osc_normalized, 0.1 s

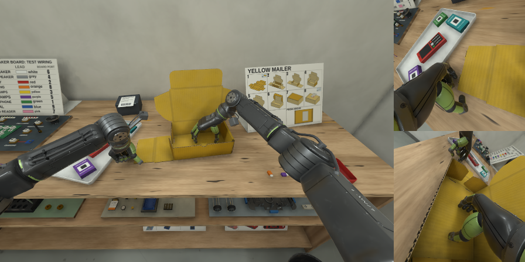R 609 -39 17, 2 1 -100, 5 100 1, 74, tips 15 3 124, 21 90 125, 4 93 125, -12 91 122, -27 92 108. L 500 241 5, -8 -30 -95, -60 -75 28, 30, tips 16 -16 107, 16 -79 108, 6 -43 74, -10 -40 66, -21 -39 59. Base. Head 0 39. Camera 103 1 478, 78 0 -63, 0 -100 0

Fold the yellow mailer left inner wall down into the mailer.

[0.000, 0.000, 0.000, 0.000, 0.000, 0.000, -0.63, 0.000, 0.000, 0.000, 0.000, 0.000, 0.000, 0.000, 0.000, 0.000, 0.000, 0.000, 0.000, 0.000, 0.000, 0.000, 0.004, -0.008, 0.000, 0.000, 0.000, 0.000, 0.38, 0.000, 0.000, 0.000, 0.004, 0.007, -0.003, 0.000, 0.000, 0.000, 0.000, 0.000, 0.000, 0.000, 0.000, 0.000, 0.000, 0.000, 0.000, 0.000, 0.000]
